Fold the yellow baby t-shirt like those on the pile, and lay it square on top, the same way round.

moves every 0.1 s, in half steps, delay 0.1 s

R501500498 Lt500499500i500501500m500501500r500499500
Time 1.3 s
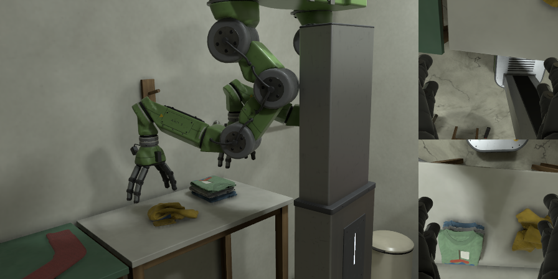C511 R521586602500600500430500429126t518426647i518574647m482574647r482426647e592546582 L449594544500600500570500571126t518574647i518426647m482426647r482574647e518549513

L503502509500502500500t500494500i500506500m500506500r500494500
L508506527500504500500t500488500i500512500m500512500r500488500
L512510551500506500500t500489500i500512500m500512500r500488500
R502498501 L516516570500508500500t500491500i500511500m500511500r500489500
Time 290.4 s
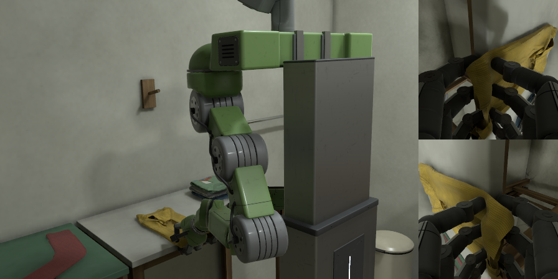C511 R488640564443564552541577451012t519491642i518519648m482510642r482492642e595603561 L471640549460563567460423550012t519510643i518481649m482490642r482508642e519584436

R507492490t500523488m500466479r500533479 L508490491t500480490i500544472m500530483r500471483
R507488490i500454468 L508486491t500480489i500545470m500531481r500470482
R507486490r500533478 L507484493t500480490i500545470m500531481r500469481
R502494497t500516491i500463475m500468480r500533479 Lt500485492i500534478m500529483r500471483
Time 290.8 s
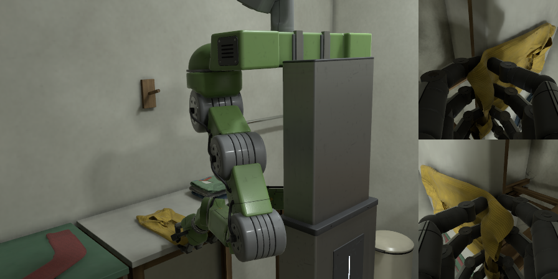C511 R488638562443564552541577451000t519497640i518512645m482509642r482491643e595603561 L472638548460563567460423549000t519505641i518489646m482491643r482508643e518582434

Rt500517491i500462474m500467479r500534478 Lt500484492i500535477m500530482r500470482
Rt500518490i500462473m500466478r500535477 Lt500483491i500537476m500531481r500469481
Lt499482490i500538474m500532479r500468479
Ri500461472 Lt499481489i500539473m500533478r500467478
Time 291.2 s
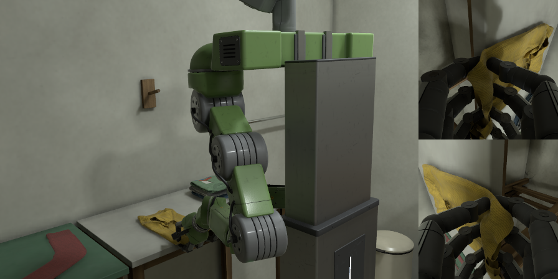C511 R489638562443564551541576450000t519497641i518512646m482508643r482491643e595603561 L472638548461564566460423550000t519505641i518489646m482491643r482508643e518583434

Rm500465477 Li500540471m500534477r500466477
Lt500480488m500535476r500465476
hold
Rt500518489r500536476 L499500502i500541471
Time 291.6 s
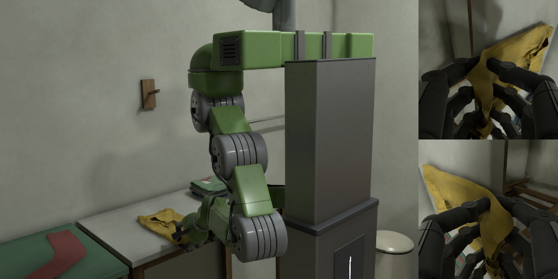C511 R489637562443564551541576450000t519497641i518512646m482508643r482491644e594603561 L472637548460563566460423550000t519505641i518489646m482491643r482508643e518583434

hold
R499500502
hold
hold
hold
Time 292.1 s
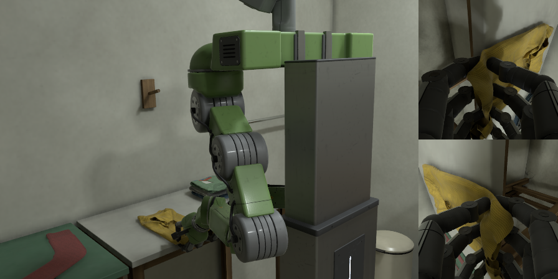C511 R488638562443564551541576450000t519497641i518512646m482508643r482491644e594603561 L472637548461564566460423550000t519505642i518489646m482491643r482508643e518583434

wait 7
R500494500 L500494500498500499500
R500486500498500499500 L499486502497500498500
R499478504495500497500 L497478505495498497500
R496472509493500493500 L493470510492498494500
R488466514491500492500 L487466516489500491500
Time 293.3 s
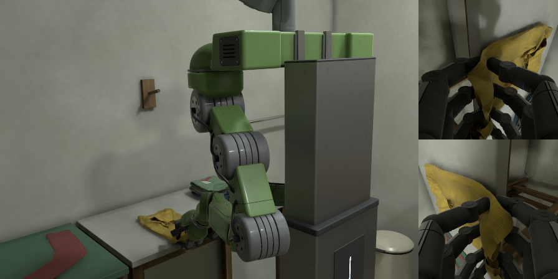C511 R488635562444566550542575449000t519497641i518512646m482508643r482491644e594603560 L471635548461565565458425551000t519505642i518489646m482491643r482508643e519583435

R485464519488500489500 L485464519488500489500
R484464521488500489500 L486466522486500488500
R485466519488500489500 L487468520486500488500
R487472516489500491500 L487472516489500491500e494530556
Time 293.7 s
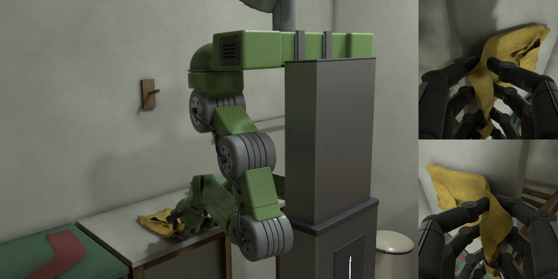C511 R486628566449573545547568443000t519497641i518512646m482508643r482491644e590602557 L469628551466573559453433557000t519505642i518489646m482491643r482508643e522588445

R491480511493500493500 L491480511492500494500e493524543
R495490504 L494488506495500497500
R499496502
hold
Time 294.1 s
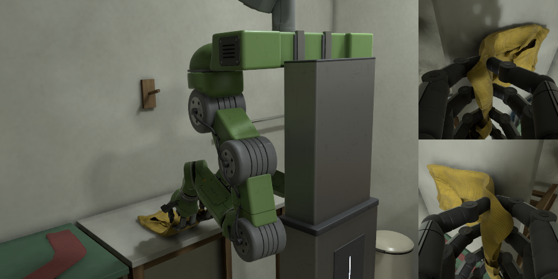C511 R484624568452578540550562439000t519497641i518512646m482508643r482491644e585602555 L467624554470578554450438561000t519504642i518489646m482491643r482508643e521593454

hold
hold
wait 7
L502500501
hold
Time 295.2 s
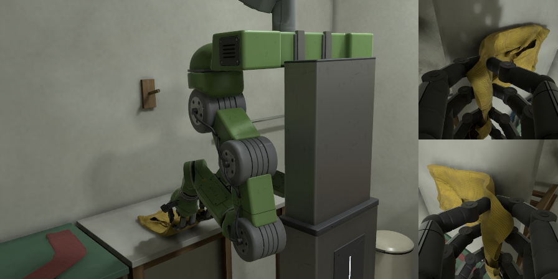C511 R484624568452578541550562440000t519497641i518512646m482509643r482491644e585602555 L467624554470578554450439561000t519504642i518489646m482491643r482508643e521593454

hold
hold
hold
hold
hold
hold
hold
hold
hold
hold
hold
hold
hold
hold
Rm500464475
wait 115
R500498500498500499500 L500498500
R496492507497500498500 L496492507497502498500
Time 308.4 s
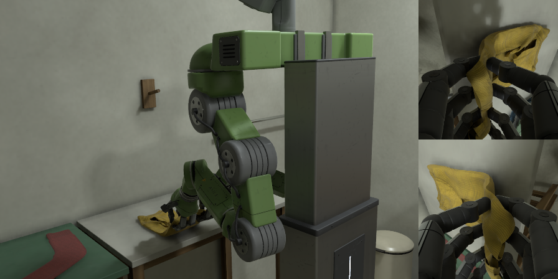C511 R484624568452578540550562439000t519497640i518512646m482510644r482493643e585602555 L467624554470578554450439561000t519504642i518489646m482491643r482508643e521593454

R491482513493500496500 L489482512493502496500
R484472521490502493500 L483470522491500492500
R478464526488502489500 L479462527488500489500
R476458529486502488500 L476460529486502488500
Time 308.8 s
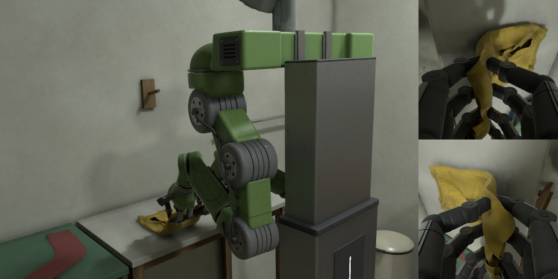C511 R481620571456582536552556436000t519497640i518512646m482510644r482493643e580601554 L464619557474582550448444564000t519504641i518489646m482491643r482508643e518595462

R477458531486502488500 L476460529486502488500
R477460531486502488500 L477460531486502488500
R476462529486500488500 L477460531486500488500
R477464528486500488500m500463474 L476464529485500490500i500541470
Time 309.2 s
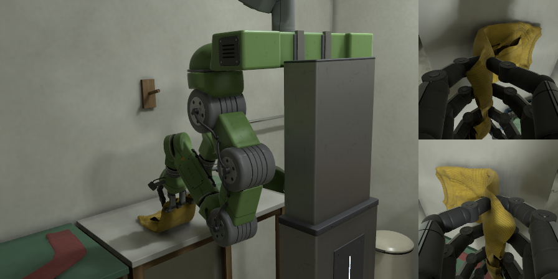C511 R476611577464589528556545430000t519497640i518512646m482510644r482493643e566597554 L459611563482589542444455570000t519504641i518489646m482491643r482508643e508596480

R477466528486502488500 L476468529485502490500
R477468531486502488500 L474468531486502488500
R477470531485500490500 L474468531486500488500
R476476532487500491500 L474476531485500490500
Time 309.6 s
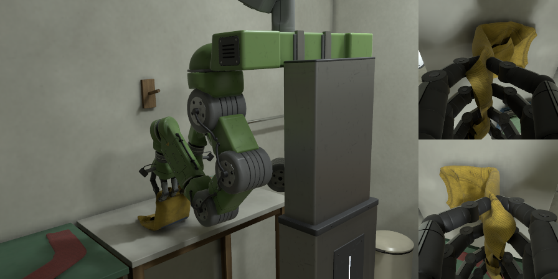C511 R471605583472594518559532425000t519497640i518512646m482510644r482493643e553589558 L454605570489594532442468574000t519504641i518489646m482491644r482507643e498589495

R476484532488502489500e473482516 L476486532487500491500e465452549
R476496532488502489500 L476498532489502491500r500466477
R473504533488502489500t500518490 L473506533489502491500
R472510534488502492500 L472512534488502492500
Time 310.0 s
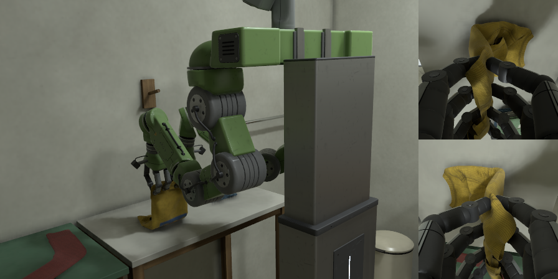C511 R466603590479597509560520422000t519497640i518512646m482510644r482493643e543582564 L448603577497597523440480578000t519504641i518489646m482491644r482507643e490580506

R472510534490502493500 L472510534490500493500
R475514534490502493500i500460472 L475514534491500492500
R476520532492500494500 L476518532493502493500
R477526531493500496500m500462474 L477526531492502494500
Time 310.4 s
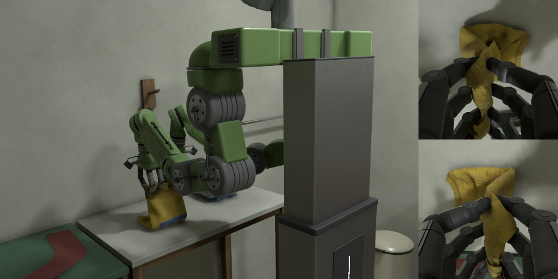C511 R460605596485599502560511420000t519498640i518512646m482510644r482493643e535578570 L443605583502599516440489579000t519504641i518489646m482491644r482507643e483575516

R478532529493502496500 L478532529493500496500
R478536529493502496500 L478536529493500496500m500536475
R480536530493500496500e486502514 L478536529493500496500e475488534
R481534526495500497500e476492525 L479534527495500497500
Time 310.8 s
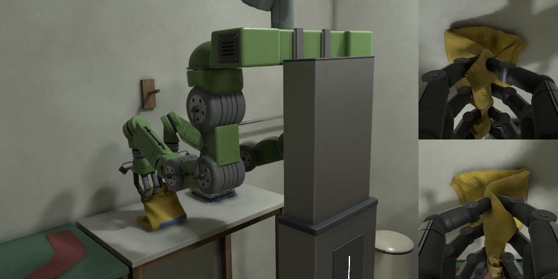C511 R455613604490599496559503420000t519498640i518513646m482510645r482493643e528576575 L437613590508599509440498580000t519504641i518489646m482491644r482507643e477574524

R484534521495502497500e481488518 L483534522497502498500
R489534517497502498500e484494516 L489534517497502498500e488506514
R491532513498500499500e488500514 L491532513e493498510
R492532512498500499500 L491532513498500499500
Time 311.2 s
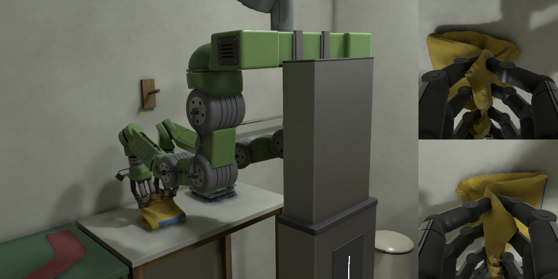C511 R451621608492599492559498419000t519498640i518513646m482510645r482493643e524575579 L433621595511599505441502581000t519504641i518489646m482491644r482507643e472573530

R492530512 L491530513
R495526511497502501500 L493526510498500499500
R497520508 L496520507
R499508504
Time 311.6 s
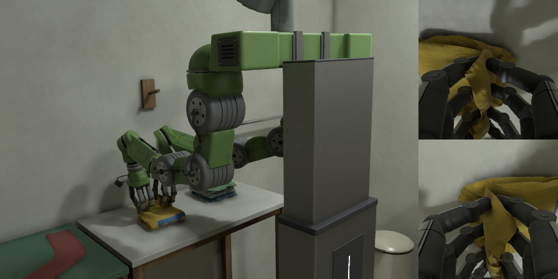C511 R449628611493599490558496419000t519498640i518513646m482510645r482493643e522575581 L431628598512599504441504581000t519504641i518489646m482491644r482507643e470573533

L503500499
Re499496502 Le498508503
hold
hold
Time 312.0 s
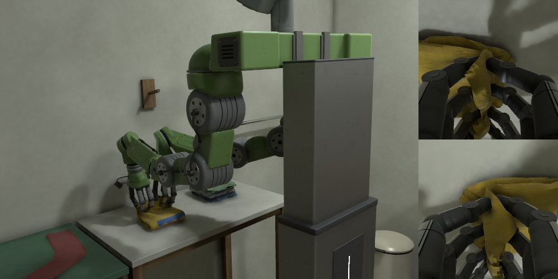C511 R449628611493599490558496419000t519498640i518513646m482510645r482493643e522575582 L431628598511599504441504581000t519504641i518489646m482491644r482507643e470574533

R503500499
hold
hold
R504498498 L504496498
hold
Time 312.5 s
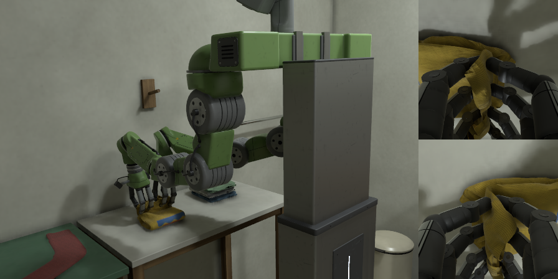C511 R449628611493599490558496419000t519498640i518513646m482510645r482493643e522575582 L431628598511599504441504581000t519504641i518489646m482491644r482507643e470575533

R504498498
hold
hold
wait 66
R506492494e501490498 L506492494
